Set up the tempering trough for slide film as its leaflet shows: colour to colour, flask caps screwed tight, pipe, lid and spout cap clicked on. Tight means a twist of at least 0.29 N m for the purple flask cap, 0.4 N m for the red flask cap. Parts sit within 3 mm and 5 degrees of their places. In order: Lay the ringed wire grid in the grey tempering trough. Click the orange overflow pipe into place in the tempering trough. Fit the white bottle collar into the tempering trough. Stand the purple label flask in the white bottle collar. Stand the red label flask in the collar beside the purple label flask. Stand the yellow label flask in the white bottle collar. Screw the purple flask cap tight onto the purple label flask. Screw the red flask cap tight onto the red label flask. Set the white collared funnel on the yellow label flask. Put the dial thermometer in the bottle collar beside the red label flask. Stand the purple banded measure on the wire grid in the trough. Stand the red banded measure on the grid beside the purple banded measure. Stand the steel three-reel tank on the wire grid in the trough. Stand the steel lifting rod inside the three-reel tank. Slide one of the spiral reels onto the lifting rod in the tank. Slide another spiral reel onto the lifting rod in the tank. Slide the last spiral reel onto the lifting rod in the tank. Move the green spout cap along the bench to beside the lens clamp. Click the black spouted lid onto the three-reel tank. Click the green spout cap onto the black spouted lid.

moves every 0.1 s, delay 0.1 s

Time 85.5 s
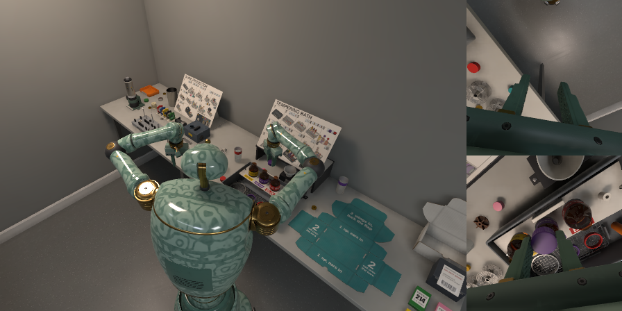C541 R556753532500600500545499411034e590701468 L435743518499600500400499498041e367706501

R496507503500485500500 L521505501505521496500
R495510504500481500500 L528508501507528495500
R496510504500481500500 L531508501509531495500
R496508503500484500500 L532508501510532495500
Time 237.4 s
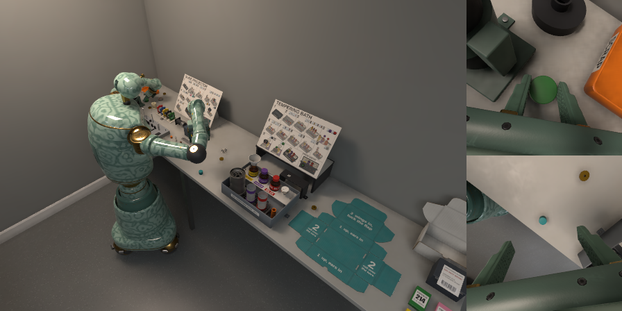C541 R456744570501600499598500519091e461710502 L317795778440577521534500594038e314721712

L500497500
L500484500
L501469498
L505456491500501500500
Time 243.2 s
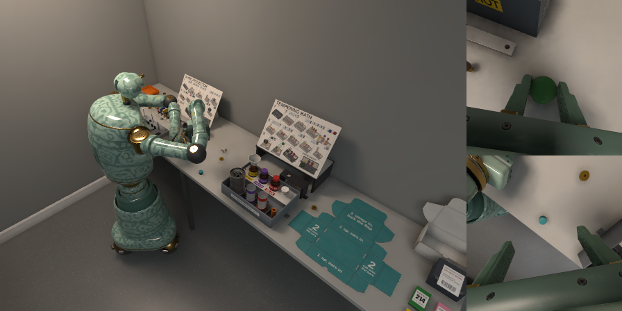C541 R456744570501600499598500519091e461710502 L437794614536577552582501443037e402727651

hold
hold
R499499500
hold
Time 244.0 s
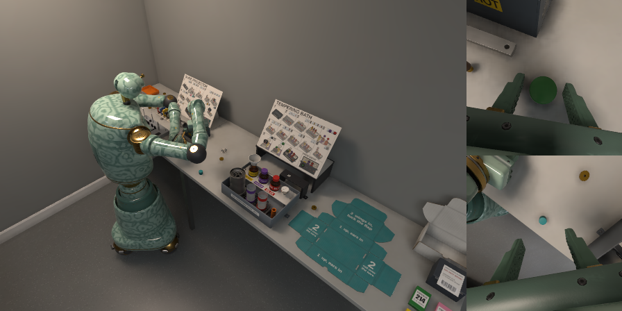C541 R456744570501600499598500519059e461710502 L437794614536577552582501443056e402727651

R507537513500497500500 L489473515498499501500
R510547517500496500500 L477479531494498503500
R510551520501495500500 L468487543491497504500e479489558
R510552521501495500500 L465489546490496504500e471494563
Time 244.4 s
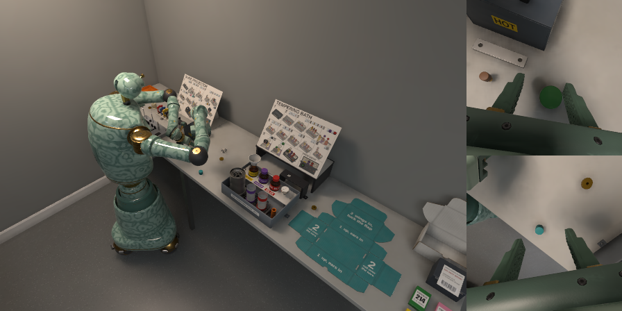C541 R459758574500600498597500523059e463717505 L432785620534580550582500443056e400718660

R510549519501495500500 L464490546490496505500e464496562
R509544516501496499500 L464490546491496505500e457497560
R507534512500497499500 L464490547491496505500e449499557
R505524510500498499500 L464489547491496505500e441501553
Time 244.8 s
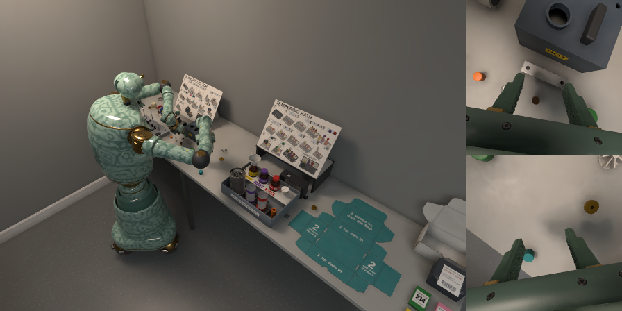C541 R463779582500600499595500530059e464727511 L418781639527588539585497448056e385717685

R503515506 L464489547491496505500
R501506502501499500500 L464490546491496506500
L464490546491496506500
L463489546491496506500
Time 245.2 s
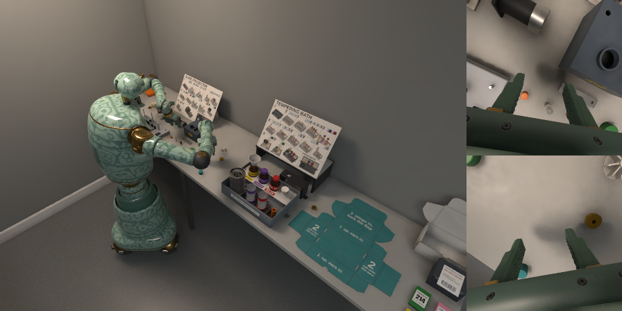C541 R464786585500600499595500532059e464731513 L403777658520594527588495453056e359717706

L463489546492496506500
L464489546492497506500
L465489546491496506500
L465490545491496506500
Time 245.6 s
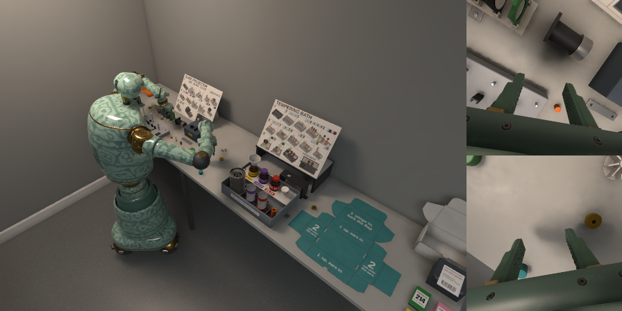C541 R464786585500600500595500532059e464731513 L388772676511598516590497457056e326716713

L467493541492496506500
L471496536493497506500
L479502527495497505500
L488508516497498503500
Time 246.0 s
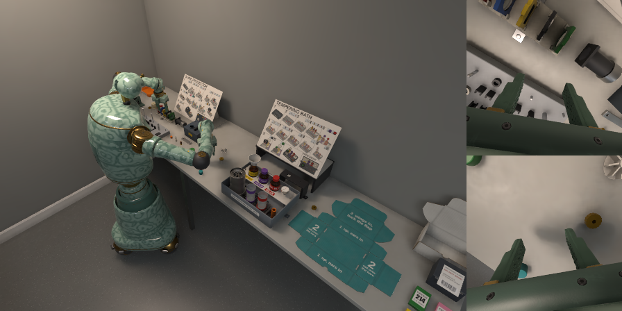C541 R464786585500600500595500532059e464731513 L375769694503600503593499462056e303716710

L494508507
L497504502
hold
L500500500
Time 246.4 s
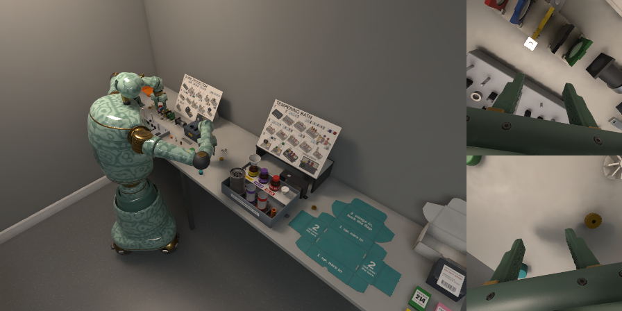C541 R464786585500600499595500532059e464731513 L371772698500600501593500464056e300716708

hold
B499503500
B497510500
B494521499
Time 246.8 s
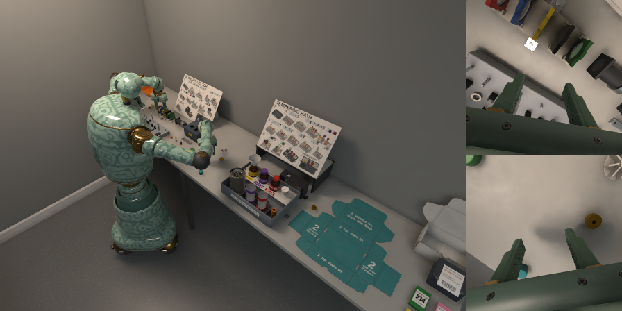C541 R464786585500600500595500532059e463731513 L371772698500600501593500464056e299716709

B492531499
B490538499
B488543500
B487546499
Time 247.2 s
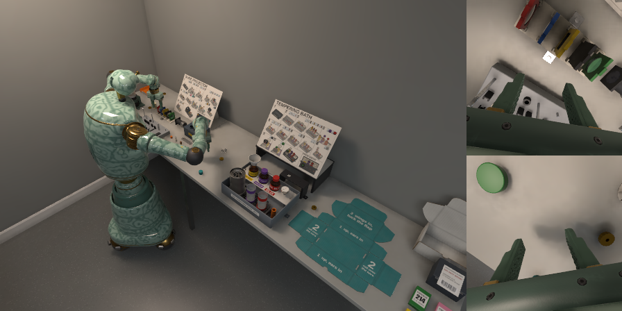C541 R454786595500600500595500532059e455731521 L361772708500600501593500464056e291716717

B488546499
R499499501 B489542499
B490537499
B492530499
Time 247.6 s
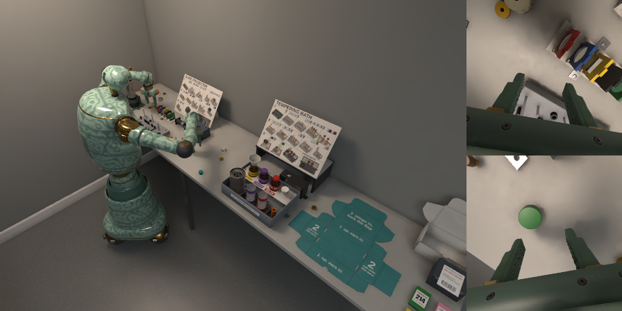C541 R440786608500600499595500532059e440731534 L347772721500600501593500464056e277716730

B495520500
hold
hold
hold
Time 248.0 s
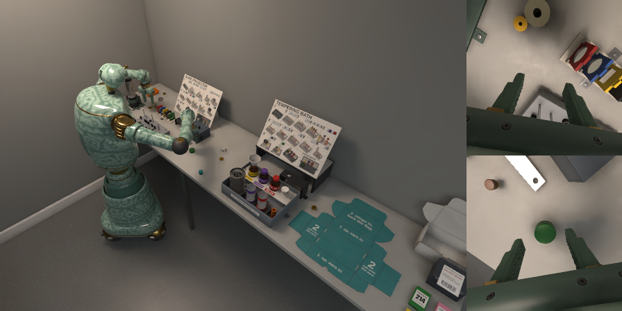C541 R435786613500600499595500532059e434731541 L342772727500600501593500464056e271716737

hold
hold
hold
hold
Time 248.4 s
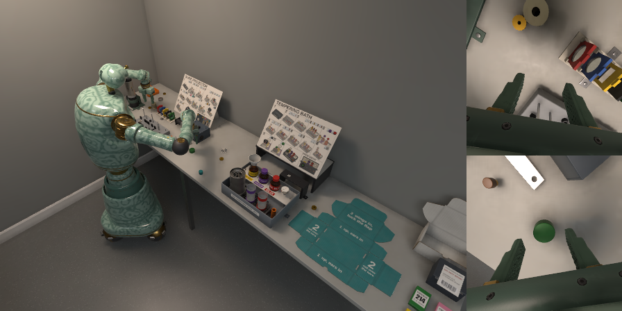C541 R435786613500600499595500532059e434731541 L342772726500600501593500464056e271716737

L498490510500500500497
L495484523
L491488540
L489498553
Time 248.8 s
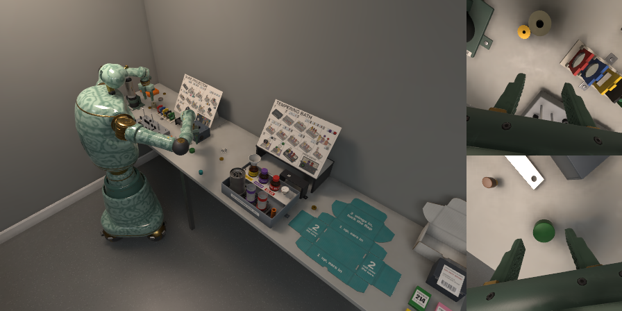C541 R435786613500600500595500532059e434731541 L341768732500600501593500463053e269716736

L487504561
L484505563
L478505560
L472505557
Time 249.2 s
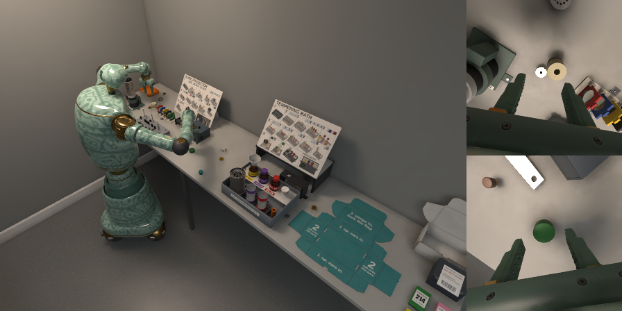C541 R435786613500600500595500532059e434731541 L335769757500600500593500464053e266716735

L463506551
L455505544
L447505536
L443505529
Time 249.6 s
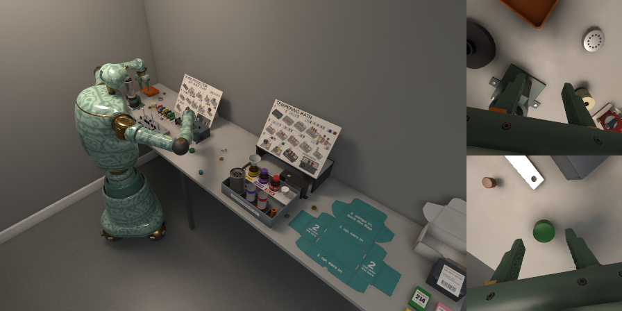C541 R435786613500600500595500532059e434731541 L319771777501600500593499464053e263716733

L440505525
L442506521e480501489
L449511517
L458515513500500500500
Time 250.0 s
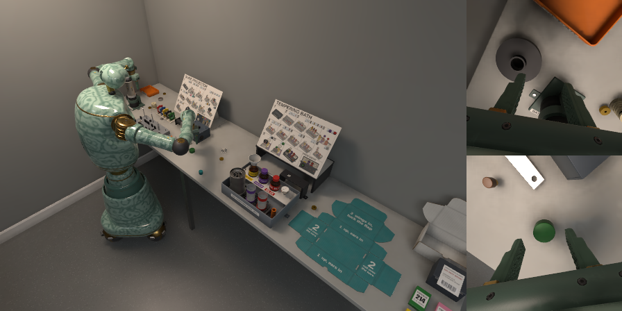C541 R435786612500600500595500532059e434731541 L295774787501600500593500464053e254715728

L473517508
L487517504
L496511501
hold
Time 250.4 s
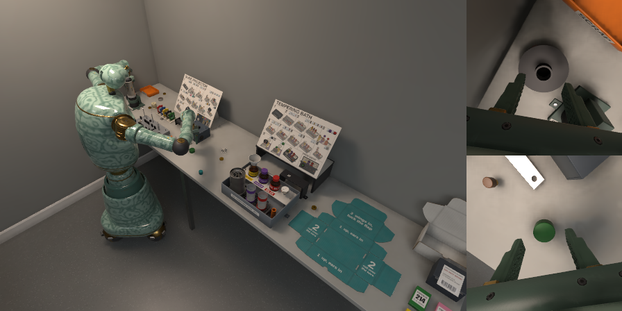C541 R435786613500600500595500532059e434731541 L285781790501600500593499463053e251716727

hold
hold
L500508500
L500518499
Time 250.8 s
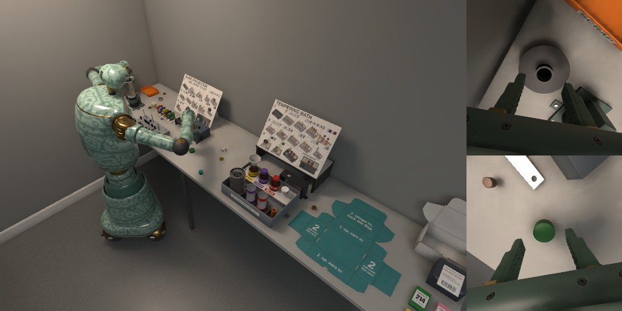C541 R435786613500600499595500532059e434731541 L285782790501600501593500463053e251716727

L500522499
L500520499
L500517499
L499512499
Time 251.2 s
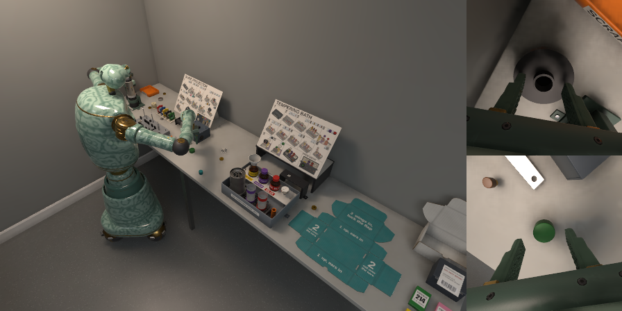C541 R435786613500600499595500532059e434731541 L285790790500600500593500463053e253716728

L499506500
hold
hold
hold
R500509497
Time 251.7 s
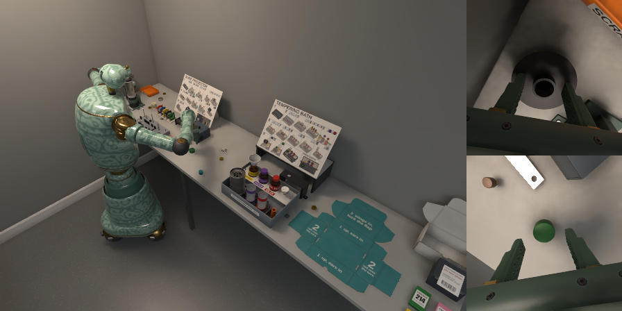C541 R435786613500600499595500532059e434731541 L285793790500600500593500463053e253717728

R500518494
R500523494
R500521496
R500517498
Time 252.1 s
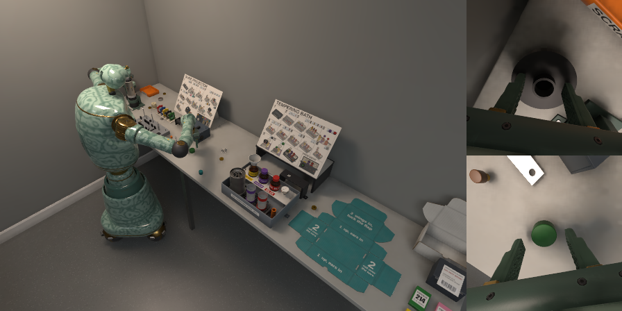C541 R435793611500600499595500532059e433734539 L285793790500600501593500463053e253717728

R500512499
R500507500
hold
hold
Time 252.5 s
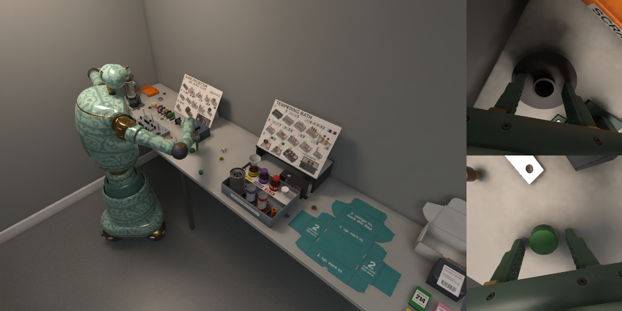C541 R435798610500600499595500532059e432737539 L285793790500600501593500463053e253717728

hold
R499499499500500500460 L500500499500500500460
R500499499500500500460 L500500499500500500460
R500499500500500500460 L500500500500500500460
L500500500500500500490
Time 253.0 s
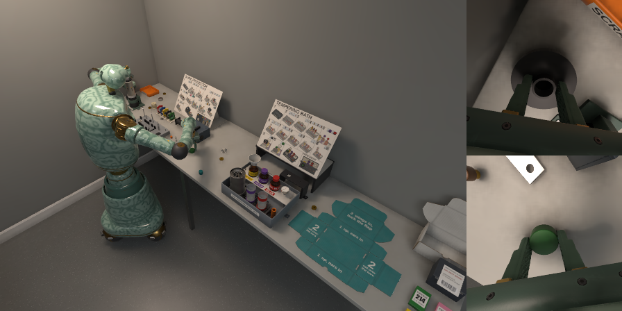C541 R435798610500600499595500532038e432737539 L285793790500600501593500463031e253717728

R499491500 L500491500500500500490
R498476500 L500475500500500500490
R495460501 L505458498
R491448502500501500500 L512447495
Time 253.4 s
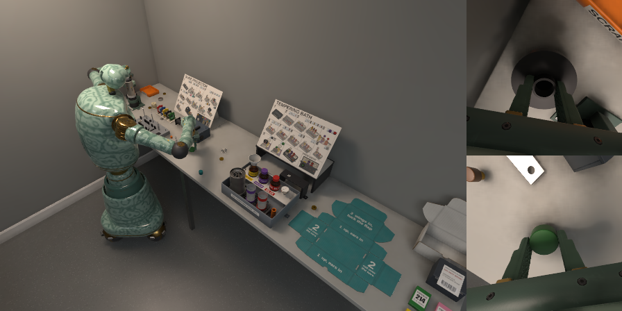C541 R435793611500600499595500532038e433735539 L285789790500600501593500463030e253716728

R488441503 L524447492500499501500
R487439504499501500500 L537455488500496501500
R487443504499501501500 L548467484499494500500
R488449504500501501500 L556478481499494500500
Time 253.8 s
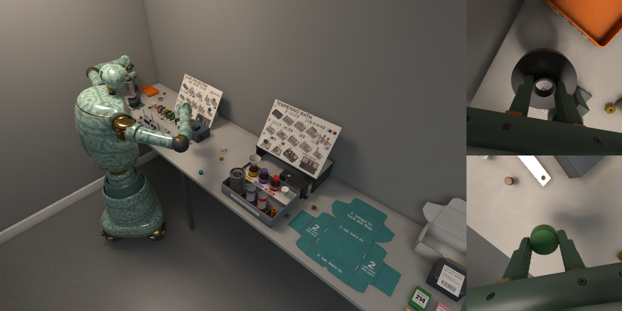C541 R431770612501600500595499530038e435724541 L294768787500600501594501466030e253714728

R491459502 L559486480500494500500
R493469502500501500500 L560490479500494500500
R495480501 L560491479500494499500e533501516
L560491479500494499500e535497515
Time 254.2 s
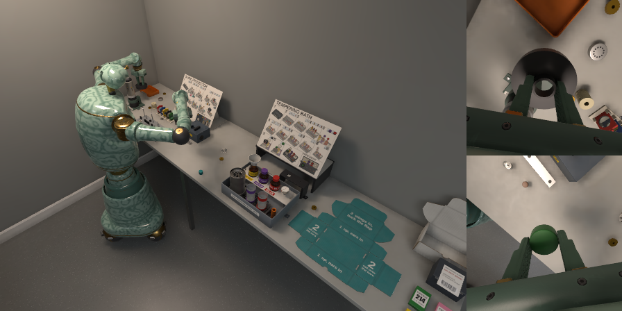C541 R427752613500600500596500529038e436715544 L318761779500600501597501474030e263716733

L559490478500494500500
L557490476500494500500
L557490474500494500500
L554489471500494499500
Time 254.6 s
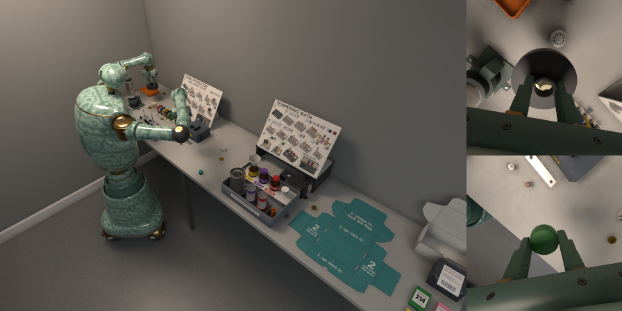C541 R426751613500600499596500529038e436713544 L343757770499600501598501483030e279715739

L553489467500494499500
L550490464500494500500
L548490460500494500500e540488499
L546489457500494499500
